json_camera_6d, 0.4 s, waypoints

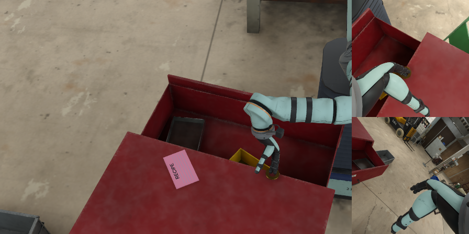R 351 -480 1575, 12 61 78, -97 -10 23, 81, tips 13 -10 103, 18 89 104, 3 90 105. L 265 158 1371, -23 97 7, -63 -9 -77, 81, tips 13 11 103, 18 -89 104, 3 -90 105. Camera 1471, -12 -61 -78
{"right": {"position": [0.351, -0.480, 1.575], "rotation": [-0.223, 0.786, -0.576, -0.967, -0.103, 0.233], "gripper": 0.081, "thumb": [0.013, -0.010, 0.103], "index": [0.018, 0.089, 0.104], "middle": [0.003, 0.090, 0.105]}, "left": {"position": [0.265, 0.158, 1.371], "rotation": [0.740, 0.218, -0.636, -0.633, -0.095, -0.768], "gripper": 0.081, "thumb": [0.013, 0.011, 0.103], "index": [0.018, -0.089, 0.104], "middle": [0.003, -0.090, 0.105]}}

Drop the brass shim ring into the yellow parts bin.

{"right": {"position": [0.351, -0.480, 1.575], "rotation": [-0.223, 0.787, -0.576, -0.967, -0.103, 0.234], "gripper": 0.081, "thumb": [0.013, -0.010, 0.103], "index": [0.018, 0.089, 0.104], "middle": [0.003, 0.090, 0.105]}, "left": {"position": [0.269, 0.153, 1.373], "rotation": [0.767, 0.215, -0.605, -0.590, -0.134, -0.796], "gripper": 0.075, "thumb": [0.013, 0.003, 0.104], "index": [0.018, -0.078, 0.105], "middle": [0.003, -0.081, 0.106]}}
